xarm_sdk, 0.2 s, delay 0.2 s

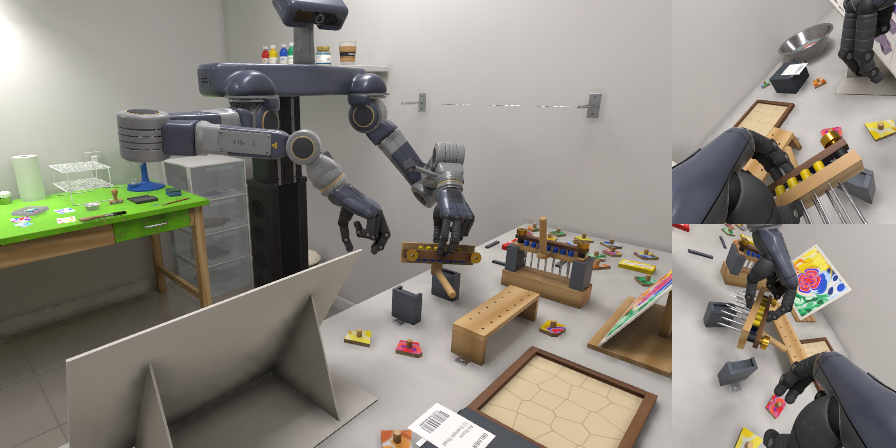R 429 -192 197, 0 0 -100, 77 64 0, 36, tips 15 21 124, 24 72 125, 6 72 125, -10 40 66, -21 39 60. L 499 -5 161, -5 -20 -98, -79 61 -8, 28, tips 15 -26 124, 24 -69 125, 6 -69 124, -10 -43 56, -22 -42 51. Base. Camera 1007 -827 509, -69 66 -29, 70 72 -1
right.set_servo_cartesian([428.8, -191.8, 196.7, 180.0, -0.2, 130.1])
right.set_gripper_position(317)
right.move_thumb(15.1, 21.3, 124.3)
right.move_index(24.1, 72.0, 125.5)
right.move_middle(6.0, 72.3, 125.5)
right.move_ring(-9.8, 39.9, 66.1)
right.move_little(-21.0, 38.8, 59.5)
left.set_servo_cartesian([499.3, -4.6, 160.7, -175.3, -10.7, -128.8])
left.set_gripper_position(248)
left.move_thumb(15.3, -25.8, 123.9)
left.move_index(23.8, -68.8, 125.4)
left.move_middle(5.7, -68.8, 124.4)
left.move_ring(-10.2, -43.2, 56.0)
left.move_little(-21.9, -41.9, 50.8)
base.move(0.0, 0.0, 0.0)

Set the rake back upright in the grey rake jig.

right.set_servo_cartesian([428.7, -191.8, 196.8, 180.0, -0.2, 130.1])
right.set_gripper_position(319)
right.move_thumb(15.2, 21.2, 124.3)
right.move_index(24.1, 71.4, 125.4)
right.move_middle(6.0, 72.8, 125.4)
right.move_ring(-9.9, 39.9, 66.3)
right.move_little(-20.7, 38.8, 59.4)
left.set_servo_cartesian([488.5, -3.9, 164.0, -170.1, -6.9, -113.6])
left.set_gripper_position(120)
left.move_thumb(18.4, -56.9, 112.7)
left.move_index(21.9, -52.0, 120.1)
left.move_middle(5.2, -53.7, 118.2)
left.move_ring(-10.3, -43.5, 55.9)
left.move_little(-21.4, -41.9, 50.8)
base.move(0.1, 0.2, 0.0)
